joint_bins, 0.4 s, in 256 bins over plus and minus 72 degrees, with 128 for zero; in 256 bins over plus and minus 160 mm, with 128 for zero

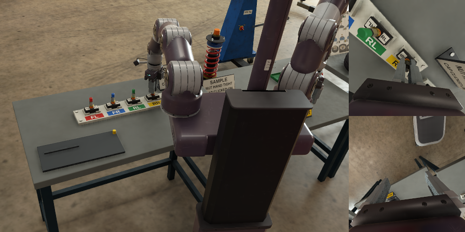R joints 40 15 24 126 0 15 -40, 270 -366 228, 0 0 -100, 0 100 0, 94. L joints 4 72 18 48 0 42 -127, 580 227 67, 1 0 -100, 85 -53 1, 14. Torso joints 889. Base. Camera -859 378 1013, 78 -15 -60, -12 -99 9

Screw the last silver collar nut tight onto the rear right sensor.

128 128 128 128 128 128 128 255 128 128 128 128 128 128 92 15 128 128 128 128
